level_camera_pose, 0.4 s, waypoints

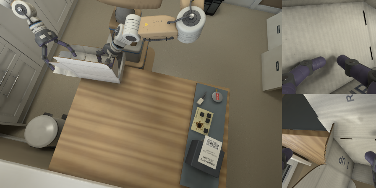R -354 644 356, 45 65 -61, 60 28 75, 110, tips 0 -63 146, 0 63 147. L -168 696 372, -53 84 -13, -82 -47 32, 16, tips 0 20 146, 0 -12 145. Base. Camera 1547, 4 96 28, 100 -5 0
R412661339545565439560528575110t500500500i500500500 L458674343447584487418453532016t500500500i500500500 B500500500

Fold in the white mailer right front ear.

R407656348555567450566502575111i500501500 L458677343447584488418453532057i500458505
